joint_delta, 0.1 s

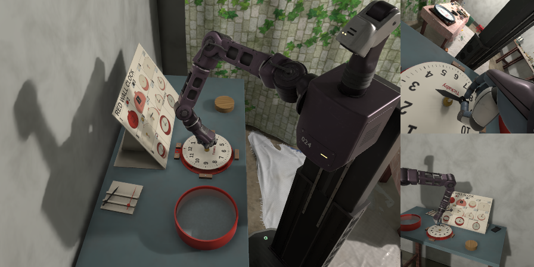R joints 61 88 -119 93 121 -57 -146, 182 -410 68, 3 -3 -100, -60 80 -4, 2, tips 15 28 91, 16 48 93, 6 38 52, -9 36 47, -18 35 43. Torso joints 883. Base. Camera 756 319 1092, -42 -56 -72, -81 59 1

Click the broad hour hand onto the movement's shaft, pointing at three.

R486487494501454500470498t502512494i501488492m500500501r500500500l500500500 B500500500
